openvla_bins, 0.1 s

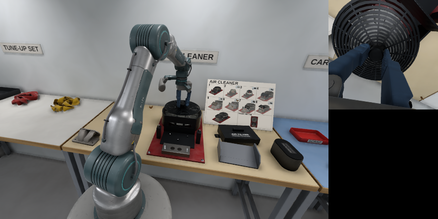R 96 -29 949, -3 90 44, -99 5 -15, 34. Base. Camera 536, 2 -89 -45

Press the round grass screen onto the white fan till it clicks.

128 129 129 128 128 128 0 128 128 128
